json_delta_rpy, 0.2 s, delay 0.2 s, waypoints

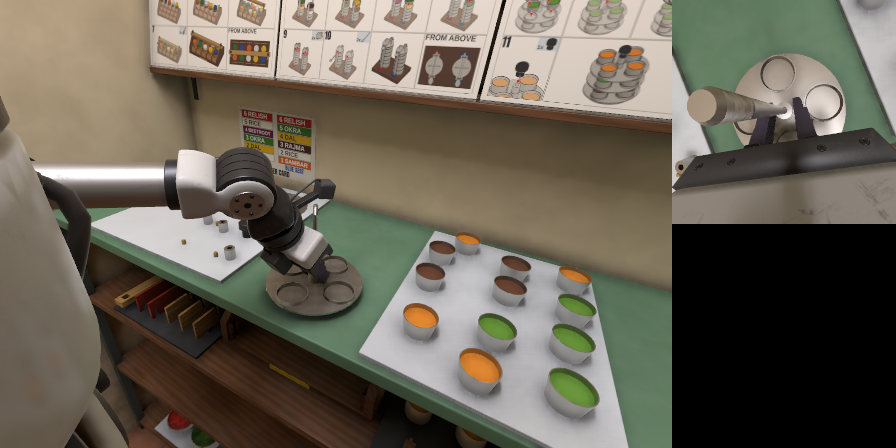R 648 114 36, 53 -10 -84, -19 -98 0, 25. Camera 274 -114 364, 78 40 -48, 48 -88 5

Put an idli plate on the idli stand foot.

{"arm": {"position": {"x": 0.2, "y": 0.0, "z": 0.5}, "rotation": {"roll": -0.1, "pitch": 0.1, "yaw": -0.1}, "grip": 0.28}}
